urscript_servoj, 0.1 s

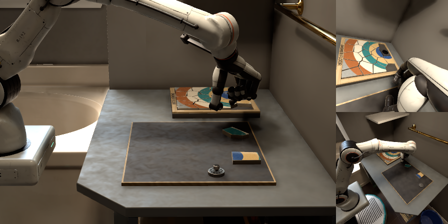R joints 9 32 79 22 71 -92, 716 41 59, -11 11 -99, 68 73 1, 24, tips 24 35 155, 24 99 157, 9 62 105, -14 57 94, -30 56 85. Torso joints 381. Base. Camera 520 -1418 535, 2 95 -32, 100 -2 0
servoj([0.1640, 0.5542, 1.3780, 0.3795, 1.2467, -1.5998])
rq_move(210)
set_thumb([0.024, 0.035, 0.155])
set_index([0.024, 0.099, 0.157])
set_middle([0.009, 0.062, 0.105])
set_ring([-0.014, 0.057, 0.094])
set_little([-0.030, 0.056, 0.085])
set_torso([0.381])
set_base([0.000, 0.000, 0.0000])

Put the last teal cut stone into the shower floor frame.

servoj([0.2443, 0.5403, 1.4072, 0.4049, 1.1604, -1.4882])
rq_move(209)
set_index([0.024, 0.098, 0.157])
set_ring([-0.014, 0.057, 0.093])
set_little([-0.030, 0.055, 0.084])
